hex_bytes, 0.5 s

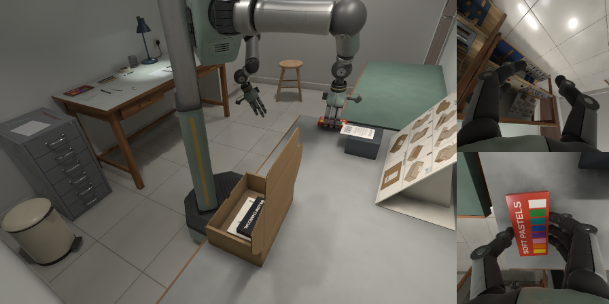R 425 571 992, 1 100 1, -45 1 -90, 53, tips 0 -39 145, 23 32 147, 0 32 147, -23 32 147. L 122 653 1330, 40 91 9, -22 0 97, 99, tips 0 49 145, 23 -19 146, 0 -69 146, -23 -47 147. Base. Camera 1388, -5 58 81, 100 9 0

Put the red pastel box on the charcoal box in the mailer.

6EE75C4158037F39AEB17800800800800800800800800800800800800800800800800800800361800800800800800800800800800800800800800800800
